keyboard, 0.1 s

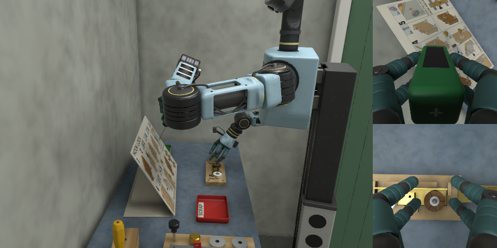R 139 630 1315, -54 84 3, 4 0 100, 43, tips 18 -30 131, 19 29 131, -19 29 131, -19 -29 131. L -59 345 1100, -30 86 40, 67 49 -55, 35, tips 18 26 130, 19 -25 130, -19 -24 130, -19 24 130. Base. Camera 706, 0 33 94, 100 -1 0

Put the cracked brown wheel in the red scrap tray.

R> f5 index 0 2 0 middle 0 2 0 ring 0 -1 0 L> x15
